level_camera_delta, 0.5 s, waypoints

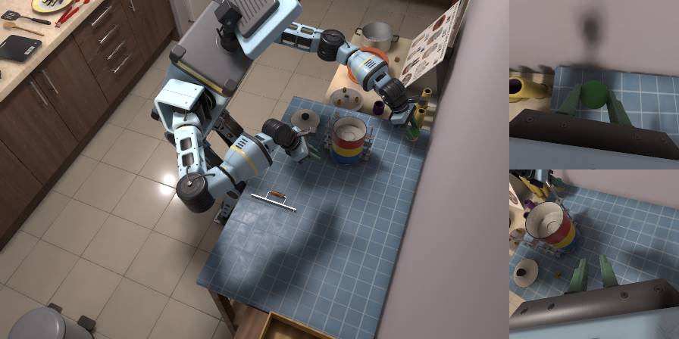R 107 1171 858, 60 79 11, 18 0 -98, 22. L 508 1317 1052, 48 82 -31, -53 0 -85, 45. Base. Camera 1376, -7 82 57, 100 9 0

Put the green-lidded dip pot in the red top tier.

R500500500 L421323488501547500490 B500500500
